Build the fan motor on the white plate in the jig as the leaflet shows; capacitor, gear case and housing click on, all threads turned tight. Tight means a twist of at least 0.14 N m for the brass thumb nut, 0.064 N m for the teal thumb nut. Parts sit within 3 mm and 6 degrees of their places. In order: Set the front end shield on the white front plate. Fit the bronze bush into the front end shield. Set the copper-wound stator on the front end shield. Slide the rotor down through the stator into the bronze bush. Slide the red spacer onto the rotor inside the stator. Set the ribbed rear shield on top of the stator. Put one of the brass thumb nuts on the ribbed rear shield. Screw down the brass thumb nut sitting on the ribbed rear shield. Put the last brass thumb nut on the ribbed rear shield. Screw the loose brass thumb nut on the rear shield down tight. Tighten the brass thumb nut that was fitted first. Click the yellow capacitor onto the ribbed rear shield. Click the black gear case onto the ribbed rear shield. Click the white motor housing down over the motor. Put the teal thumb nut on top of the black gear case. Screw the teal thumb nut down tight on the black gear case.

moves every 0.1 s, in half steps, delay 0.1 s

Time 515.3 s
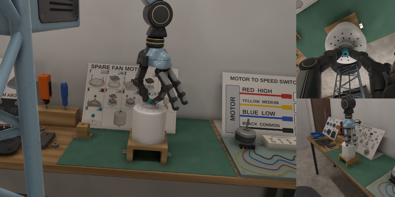C519 R510572462500600502586501450014t500480676i530613666m500517678r470607670e471396441

hold
Ri500498501
Ri500498501
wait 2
R500500500500506500500
R500500500498518501500
R500500500498528501500
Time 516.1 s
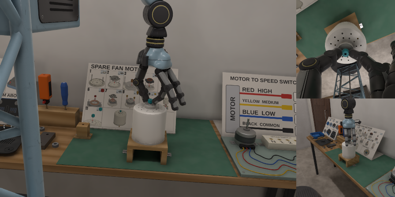C519 R510571462499600502585501447014t500480676i530607670m500517678r470606670e470396442

R500500500500532500500
R500500500500532500500
R500500500500532500500
R500500500500530500500
R502500499500532500500
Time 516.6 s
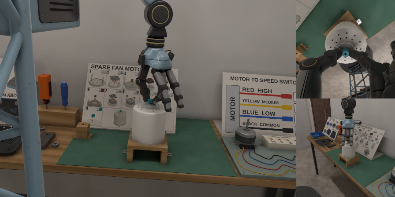C519 R510572462499600502566502425013t500480676i530607670m500517678r470606670e466397443

R500500500500532500500
R500500500499530498500
R500500500499530498500
R500500500500532500500
R502500499500532500500
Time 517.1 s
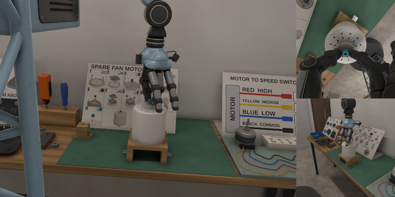C519 R510572462500600501542501409013t500480676i530607670m500517678r470606670e461399446

R500500500500532500500
R500500500500530500500
R500500500500530500500
R500500500500530500500
R500500500500532500500
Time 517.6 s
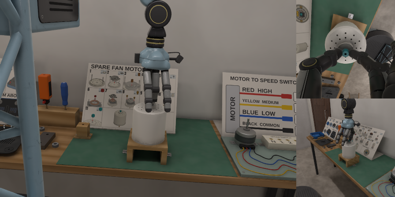C519 R510572462500600502514502401013t500480676i530607670m500517678r470606670e457401447

R500500500500524500500
R500500500500512500500
hold
hold
R500500500500504500500
